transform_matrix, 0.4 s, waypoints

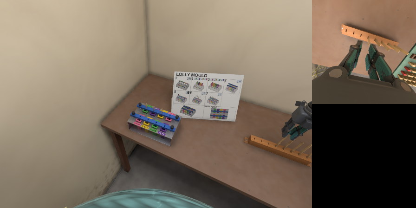R 737 -409 181, 0 1 -100, -9 -100 -1, 21. Base. Camera 126 29 779, 66 26 -71, 37 -93 0
matrix: 0.996 -0.093 -0.002 0.737 -0.093 -0.996 0.012 -0.409 -0.003 -0.012 -1.000 0.181; gripper: 0.021
base: 0.000 0.000 0.000

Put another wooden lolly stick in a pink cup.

matrix: 0.996 -0.093 0.000 0.738 -0.093 -0.996 0.007 -0.424 -0.001 -0.007 -1.000 0.167
